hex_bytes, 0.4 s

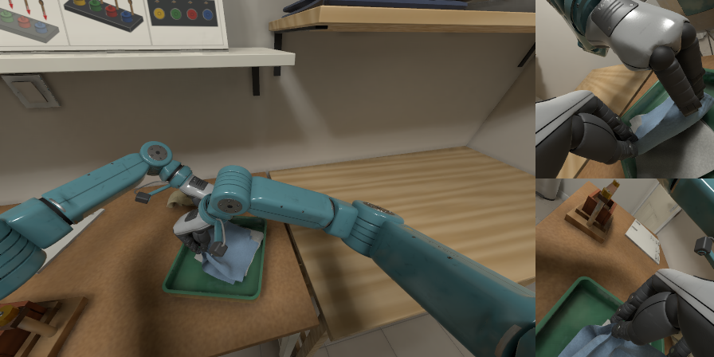R -167 405 241, 0 100 0, -98 0 20, 0, tips 12 39 125, 21 48 125, 3 49 125. L -146 407 338, 16 99 -2, -98 16 15, 0, tips 13 -40 125, 21 -51 126, 4 -50 125. Base. Head -12 38. Camera 501, 0 62 79, 100 0 0

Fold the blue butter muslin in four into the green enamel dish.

8047D47D3800800800FFF8008008008008008008008008007FC7CF7D9800800800FFF800800800800800800800800800800800800800800
